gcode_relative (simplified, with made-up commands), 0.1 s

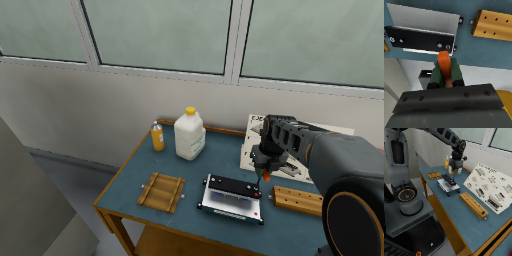R 444 7 219, 0 0 -100, 22 -97 0, 15. Base. Camera 26 182 687, 79 14 -59, 17 -99 0

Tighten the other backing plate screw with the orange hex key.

G91 G1 X0.0 Y0.0 Z1.1 A0.0 B0.0 C10.0 S0.1
